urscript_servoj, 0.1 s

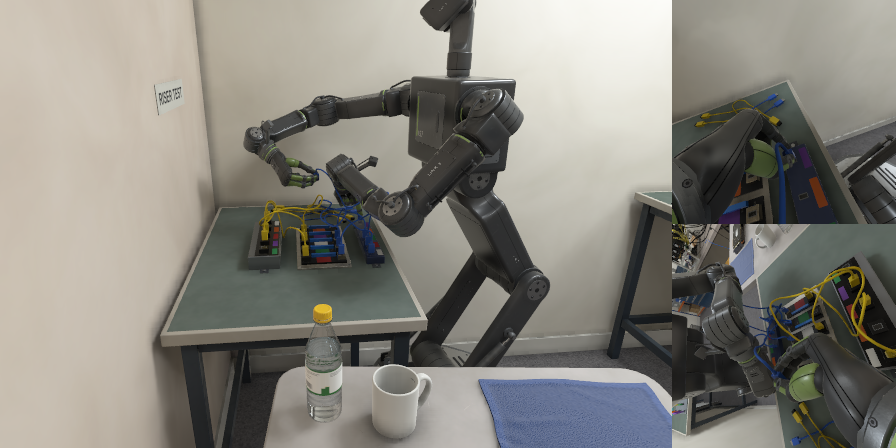R joints 79 41 -93 67 137 -100 0, 392 -193 197, -96 10 -26, 24 75 -61, 4, tips 15 37 124, 24 56 125, 6 55 125, -10 43 56, -22 42 51. L joints 44 1 -72 93 -108 72 166, 246 -171 72, -35 2 -94, 12 99 -3, 0, tips 15 -36 124, 16 -55 125, 6 -45 63, -10 -42 56, -22 -42 51. Torso joints 458. Base. Camera 695 1154 553, -25 -90 -35, -96 27 -1
servoj([1.3853, 0.7085, -1.6305, 1.1678, 2.3855, -1.7522, 0.0054]) # right
rq_move(245) # right
set_thumb([0.015, 0.037, 0.124]) # right
set_index([0.024, 0.056, 0.125]) # right
set_middle([0.006, 0.055, 0.125]) # right
set_ring([-0.010, 0.043, 0.056]) # right
set_little([-0.022, 0.042, 0.051]) # right
servoj([0.7616, 0.0224, -1.2486, 1.6258, -1.8806, 1.2602, 2.9031]) # left
rq_move(255) # left
set_thumb([0.015, -0.036, 0.124]) # left
set_index([0.016, -0.055, 0.125]) # left
set_middle([0.006, -0.045, 0.063]) # left
set_ring([-0.010, -0.042, 0.056]) # left
set_little([-0.022, -0.042, 0.051]) # left
set_torso([0.458])
set_base([0.000, 0.000, 0.0000])

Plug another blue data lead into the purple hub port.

servoj([1.3850, 0.7082, -1.6306, 1.1662, 2.3857, -1.7534, 0.0038]) # right
rq_move(255) # right
set_thumb([0.016, 0.053, 0.118]) # right
set_index([0.022, 0.048, 0.122]) # right
set_middle([0.005, 0.046, 0.121]) # right
set_little([-0.021, 0.042, 0.051]) # right
servoj([0.7510, 0.0262, -1.2497, 1.6172, -1.8829, 1.2479, 2.8934]) # left
set_thumb([0.016, -0.047, 0.121]) # left
set_index([0.018, -0.043, 0.121]) # left
set_little([-0.021, -0.042, 0.051]) # left
